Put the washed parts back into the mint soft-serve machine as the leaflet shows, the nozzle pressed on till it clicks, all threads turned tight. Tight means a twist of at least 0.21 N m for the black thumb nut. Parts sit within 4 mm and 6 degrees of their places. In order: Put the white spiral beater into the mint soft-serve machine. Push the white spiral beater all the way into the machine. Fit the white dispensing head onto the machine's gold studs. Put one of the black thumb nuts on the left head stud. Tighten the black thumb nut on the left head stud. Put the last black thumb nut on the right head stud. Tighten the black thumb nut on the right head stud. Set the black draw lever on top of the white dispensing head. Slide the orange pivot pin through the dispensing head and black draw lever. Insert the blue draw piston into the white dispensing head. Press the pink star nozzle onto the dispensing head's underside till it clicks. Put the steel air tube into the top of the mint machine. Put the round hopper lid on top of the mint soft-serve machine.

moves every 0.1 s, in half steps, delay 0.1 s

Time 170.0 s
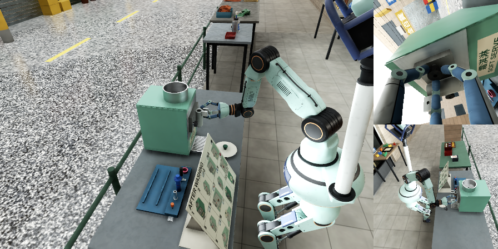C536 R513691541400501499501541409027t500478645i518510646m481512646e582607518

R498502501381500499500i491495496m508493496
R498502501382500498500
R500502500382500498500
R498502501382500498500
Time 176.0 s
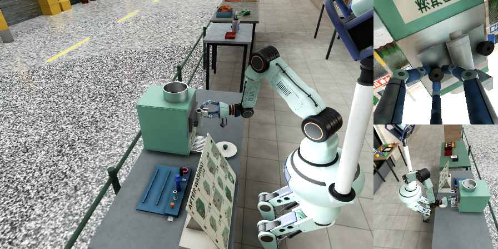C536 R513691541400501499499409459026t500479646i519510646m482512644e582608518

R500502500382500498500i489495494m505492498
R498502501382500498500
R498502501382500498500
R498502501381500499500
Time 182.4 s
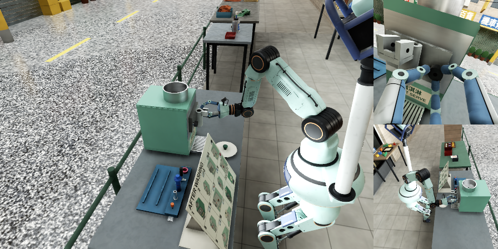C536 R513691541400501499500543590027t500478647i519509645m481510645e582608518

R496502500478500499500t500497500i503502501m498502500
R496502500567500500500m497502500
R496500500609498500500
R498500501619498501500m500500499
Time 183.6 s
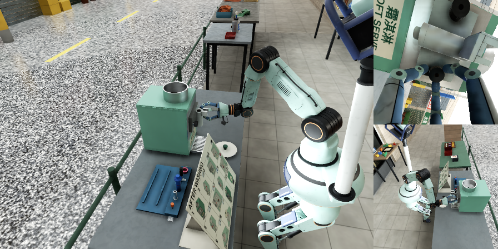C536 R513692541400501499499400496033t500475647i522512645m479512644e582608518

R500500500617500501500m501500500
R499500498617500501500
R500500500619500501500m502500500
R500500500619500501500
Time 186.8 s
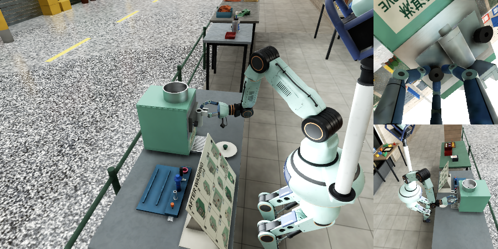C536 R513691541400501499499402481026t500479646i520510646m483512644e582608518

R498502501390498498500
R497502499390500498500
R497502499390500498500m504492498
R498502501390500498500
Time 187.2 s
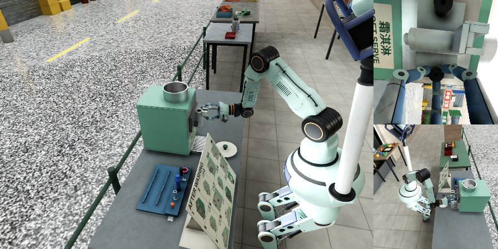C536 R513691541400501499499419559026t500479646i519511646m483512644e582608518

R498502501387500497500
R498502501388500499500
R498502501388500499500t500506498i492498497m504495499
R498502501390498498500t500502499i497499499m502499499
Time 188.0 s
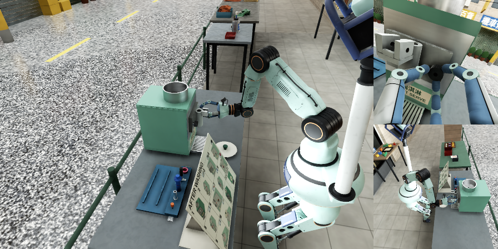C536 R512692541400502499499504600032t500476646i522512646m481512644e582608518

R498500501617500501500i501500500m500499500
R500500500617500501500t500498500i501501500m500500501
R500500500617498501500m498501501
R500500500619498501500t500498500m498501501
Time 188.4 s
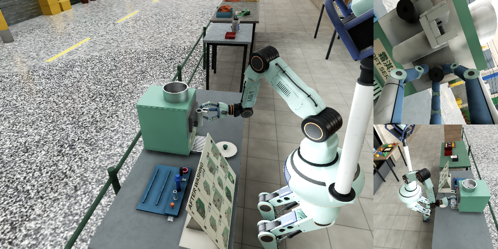C536 R512692541400502499498426567035t500474646i523513646m480512645e582608518

R500500500617500501500t500505500i496498500m501499501
R500500500617500501500t500505500i496498500m501499501
R500500500608500501500i496498500m502498501
R500500500568500501500t500501500i499500500m500500501
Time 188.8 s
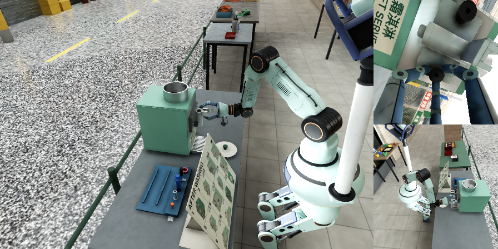C536 R512692541400501499499401488031t500478647i521512647m479512646e582608518

R500500500523500500500t500503499i495497498m505498498
Rt500506497i491495496m509496496
Rt500507497i489493495m511494495
Ri490494495
Rt500513494i481489489m518490490
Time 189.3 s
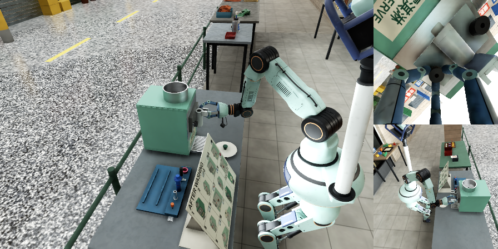C536 R512692541400501499499403478027t500480645i519511646m481511646e582608518

Rt500524487i469482478m530483479
Rt500530480i462478468m537479469
hold
R502500499487500498500
R502500499462498499500t500528482
R504500500442498500500i462478468m536478471
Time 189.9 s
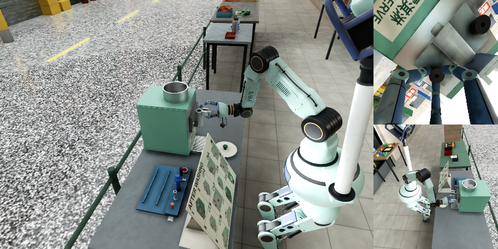C536 R512692541400502499498401485024t500482644i518511645m482511645e582608517

R504500500434500499500
R503500498434500499500
R503500498434500499500
R504500500432500499500t500529481i461481468m534477472
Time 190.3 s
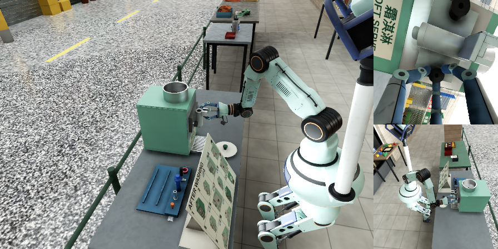C536 R512692541400501499499405531024t500481645i519509645m483512644e582608517

R503500498433500498500
R503500498433498498500
R503500498434498499500t500530480i459484469m531476473
R503500498439498499500
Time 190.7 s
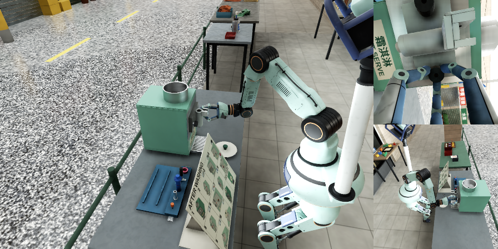C536 R512692541400501499499430572025t500480646i521506645m485512644e582608517

R503500498457498498500i458487469m529474474
R503500498471498498500
R503498498474500499500i456489469m527472475
R502500499507500500500
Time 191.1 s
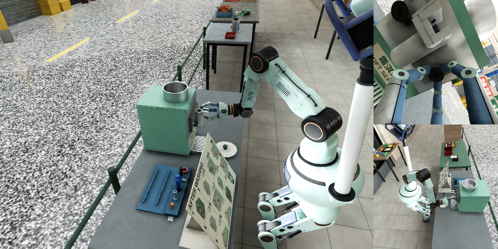C536 R512692541400501499499453588025t500480646i522504645m487514644e581608517

Rt501532479i456491469m526470474
hold
hold
Rt501531479i456491469m527470473
R500500500495498499500t501520489i469491482m521482485
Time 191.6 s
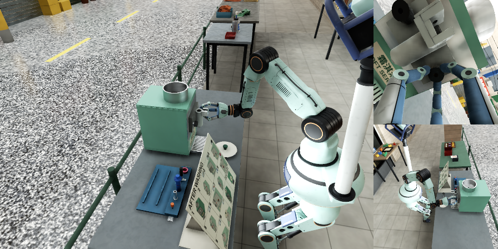C536 R512692541400500500500448585025t500480646i521506645m485513644e581608518

R500500500492498498500t500504499i494499499m504496499
Rt500498500i501501500m499501500
Rt500497500i502502500m497501500
Ri501502500
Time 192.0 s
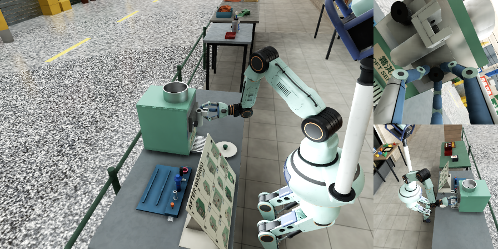C536 R512692541400501499499451587030t500477646i523506645m484515645e582608518

R500500500497500499500
hold
Ri500501500m499500500
R505500501
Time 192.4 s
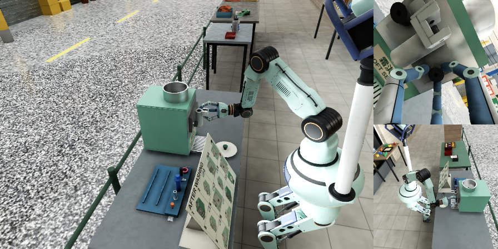C536 R512692541400501499499452588032t500476646i524507645m482515644e582608517

R519500500503500501500
R535500500505500501500t500501500i496505500m497497501
R549500501508500502500t500507498i488500497m505493498
R552508497512500497500t500514494i481494492m514488493
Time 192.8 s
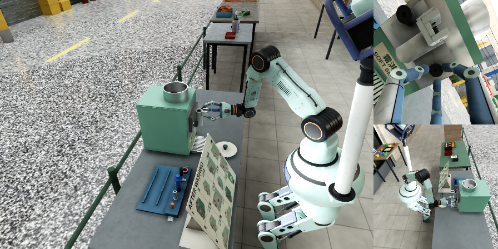C536 R519692541400501499499448586030t500477646i521511645m481512645e585608520

R543520491524502486500t500498501i501502502m497500502
R531532482534500475500
R520538474542498468500t500490504
R514542469548496463500m495503502
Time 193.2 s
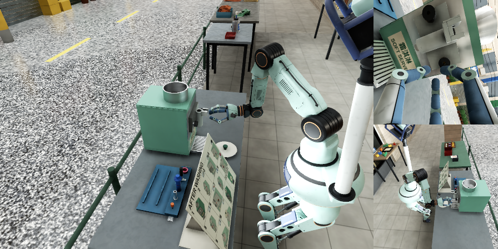C536 R526698538401516501490431571030t500476646i520511646m480511646e588603519

R506542464548492460500
R500538461548490460500
R496536458548486460500
R493534457546484459500
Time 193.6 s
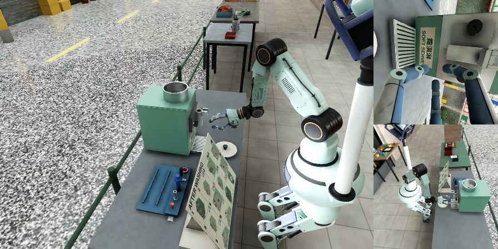C536 R527708529410543505462416540033t500475647i521512647m479512647e586596509

R491530457546480459500
R490528452546478459500
R490524455542476461500
R489522453541472459500
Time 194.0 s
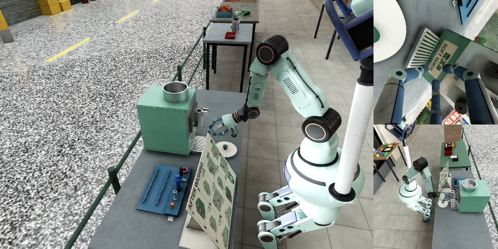C536 R526715520425565510435424504033t500475647i521512647m479512647e582589496

R486518453538470459500
R484516454537468460500
R481514453534464459500
R479510452531462458500
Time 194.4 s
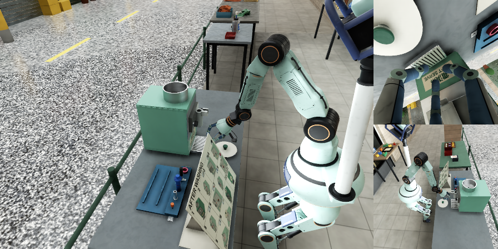C536 R523719510445582514419452466033t500475647i521512647m479512647e580585484

R475506454525460460500
R473502458518462464500
R481500472511474475500
R487498487505486485500
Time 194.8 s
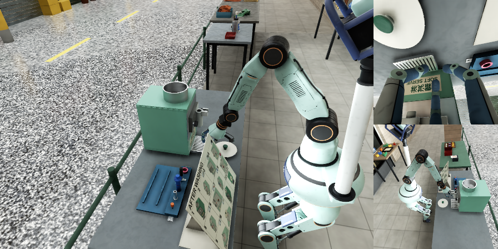C536 R519720501463592515423479440033t500475647i521512647m479512647e577584477

R490498492503488489500
R490500487501486490500
R489500486500488488500
R487498487500488488500
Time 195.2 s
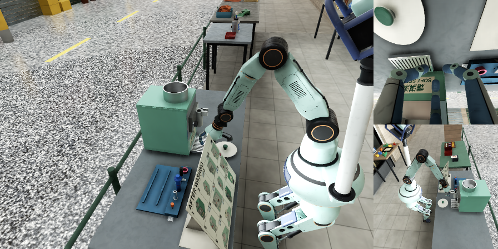C536 R517719499470594514427487433033t500475647i521512647m479512647e576585475

R485496486500484488500
R469490474498470480500
R448480459495456473500
R430470444493446472500
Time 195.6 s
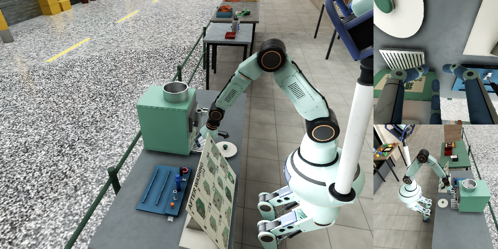C536 R510717493482598507442495419033t500475647i521512647m479512647e573587473

R424462438492444475500
R428454433492446482500
R430448430495446487500
R438448423498452492500
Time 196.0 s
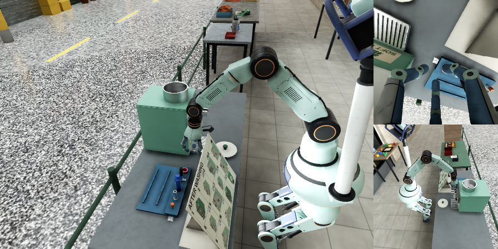C536 R494707479496600497480497402033t500475647i521512647m479512647e566593469

R447452418500462493500
R454458411502474496500
R466474411504484500500
R479506429503492501500
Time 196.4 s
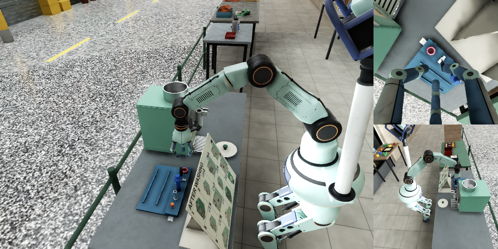C536 R484698460500600499501499400033t500475647i521512647m479512647e562596460

R488534456503496501500
R494542482
R500536496
R501520502
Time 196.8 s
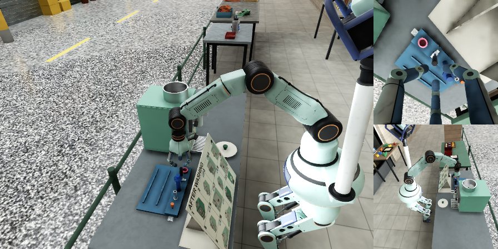C536 R483706454500600501503501400033t500475647i521512647m479512647e558601457

hold
hold
R500500500
R500504500
R502516503
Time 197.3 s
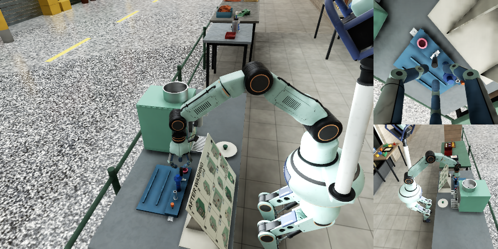C536 R483707454500600500503500400033t500475647i521512647m479512647e558601457

R502528508499500498500
R501538506
R499540503t500505500i495497500m505498500
R500532500
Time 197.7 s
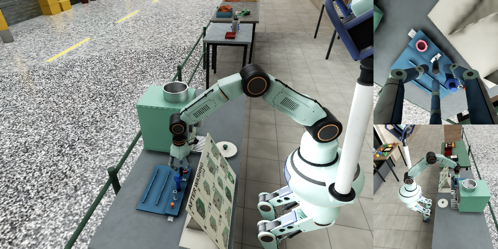C536 R483714455501600500503500400032t500476647i521512647m479512647e556605458

R500522500t500505500m505497500
Rt500505500i495497500m505497500
R502504499t500505500i495497500m504497500
Rt500505500i495497500m505497500
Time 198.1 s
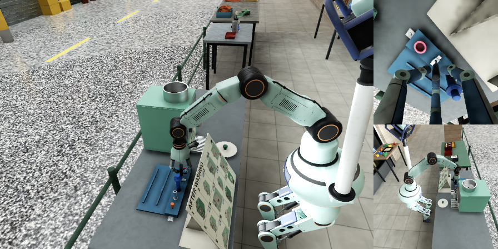C536 R483717455501600500503500400018t500483647i515509647m485509647e555606458

R500500500t500505500i495497500m505497500
Rt500505500i495497500m505497500
Rt500503498i495497497m504497497
Rt500506496i490494494m509494494
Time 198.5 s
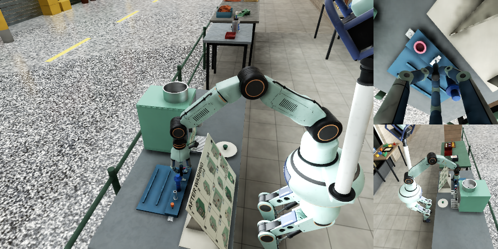C536 R483717455501600500503500400013t500485647i512507648m487508648e555606458

Rt500510494i485492490m514492490
R500498500i486492491
R500484500i487493492m514493492
R500466500
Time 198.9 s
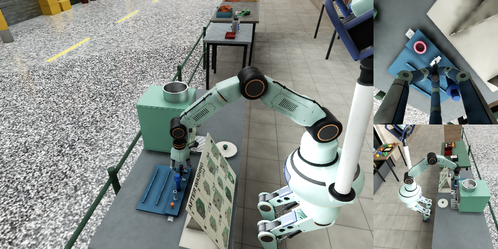C536 R483716456501600500503500400011t500486646i511506646m488507646e555605458

R502454503m513493493
R505444509501500497500
R513432525501498495500
R519420540503498494500
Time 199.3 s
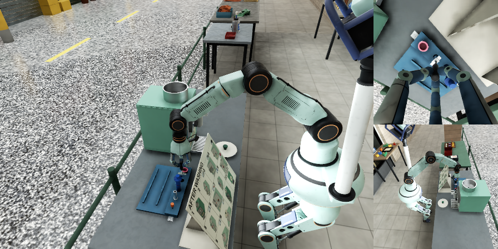C536 R485704458502600500503500400011t500486646i511506646m488507646e559599459

R530410554503500494500
R538404564505502492500
R543404570505502492500
R544406571506502494500
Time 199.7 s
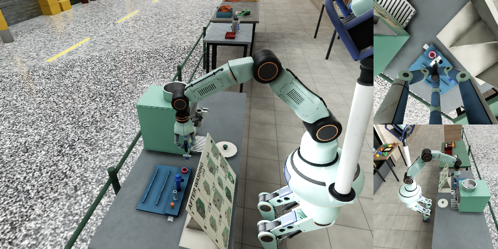C536 R493684471507600503503503400011t500486646i511506646m488507646e569589463

R544408574508502493500
R543408577509502495500
R543410581508500498500
R544414586509500499500
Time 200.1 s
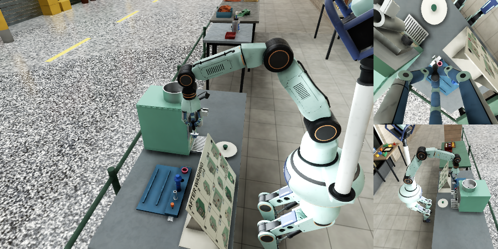C536 R502664488509599508502508400011t500486646i511506646m488507646e579581467

R541418589510500501500
R540424590511498503500
R540434590513498502500
R538448587513498502500
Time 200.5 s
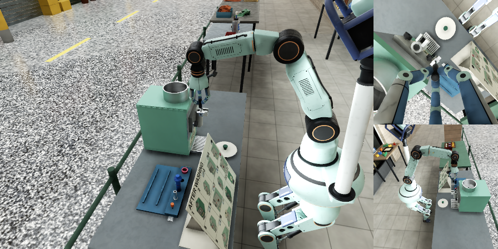C536 R511647508507598516502516401011t500486646i511506646m488507646e588576470

R529480573511498503500
R521512551508498502500
R510530524505500501500
R501534506
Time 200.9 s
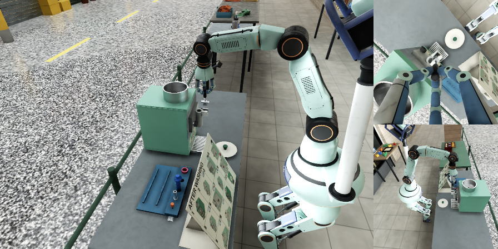C536 R516648519505598521503521402011t500486646i511506646m488507646e591574472

R499522498502500499500
hold
hold
hold
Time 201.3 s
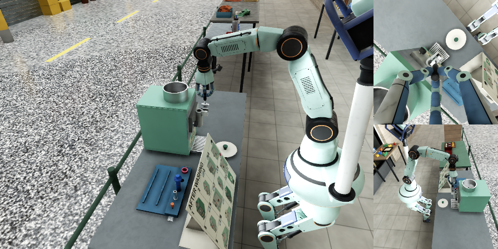C536 R516650519506597522503522402011t500486646i511506646m488507646e591575472

R500502500
R502508499502500499500
R502510499
R502510499502500499500
R502510499503500498500
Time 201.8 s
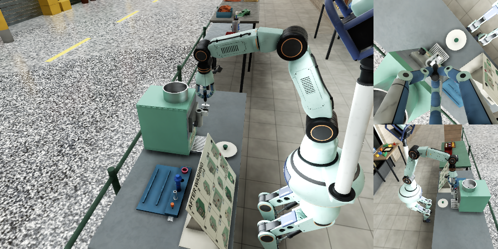C536 R516652519506597523503523403011t500486646i511506646m488507646e591575472

R501510497
R499510498
R499506498
R499504494
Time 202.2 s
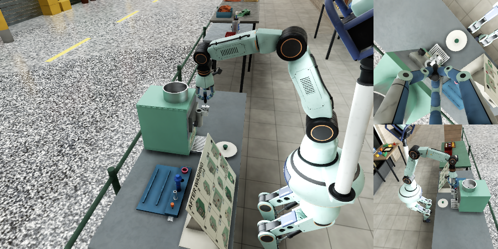C536 R516654519507597524503524403011t500486646i511506646m488507646e590575472

R501502497496500500500
R503500505489500502500
R503500512488500503500
R504502514488500503500
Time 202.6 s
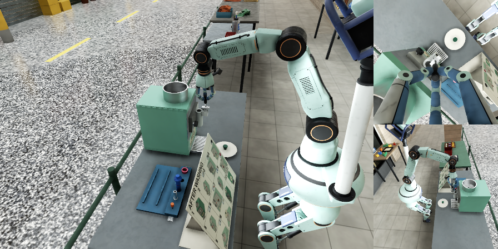C536 R516655519506598518503518402011t500486646i511506646m488507646e590575473

R503502512488500503500
R502500511488500503500
R503502512489500504500
R503506512490500503500
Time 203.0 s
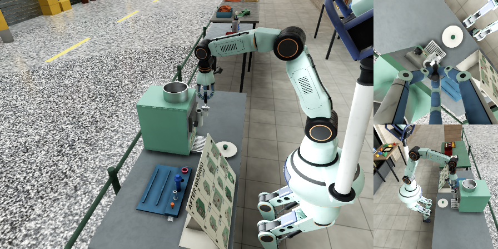C536 R517655522504600509503509400011t500486646i511506646m488507646e590576476

R502506511492500502500
R501506509492500502500
R501506509492500502500
R499504505
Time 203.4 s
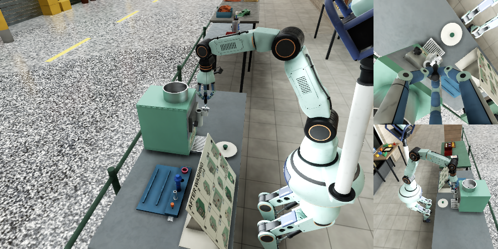C536 R517657524502600503503503400011t500486646i511506646m488507646e589577478

R495506503
R496508500t500511495
R500510500
R503510501
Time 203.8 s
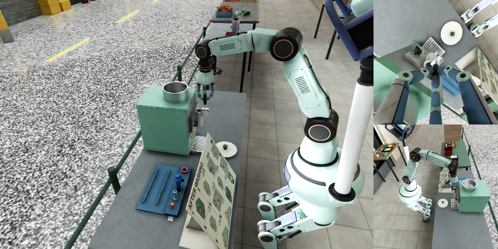C536 R516658524502600502503502400011t500486646i511506646m488507646e588578479

R502510499
R502510499
R500506500
R500500500
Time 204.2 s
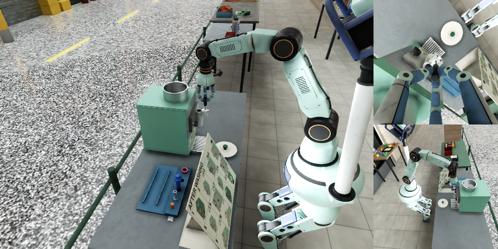C536 R517660524502600502503502400011t500486646i511506646m488507646e588578479

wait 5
Rt500507496i491495495m509495495
Rt500502499i497498499m503498499
Rt500499500i501501500m499501500
Rt500497500i503502500m497502500
Rt500495500i506503500m495503500
Rt500491500i508505500m493504500
Rt500494500i506504500m495503500
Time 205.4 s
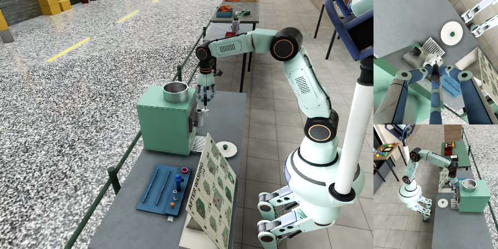C536 R517660524502600502503502400020t500482646i515509647m484509646e588578479

hold
Ri501501500
hold
hold
R500482500
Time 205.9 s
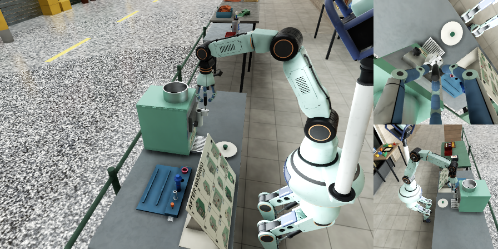C536 R517660524502600502503502400030t500477646i520512647m480511646e588578479

R499464498499502498500i499499500m501500500
R495450491500508500500t500507498i491494496m509495496
R486446480502514499500t500501500i499499500m501500500
R474458455502530499500t500510496i487493494m513493494
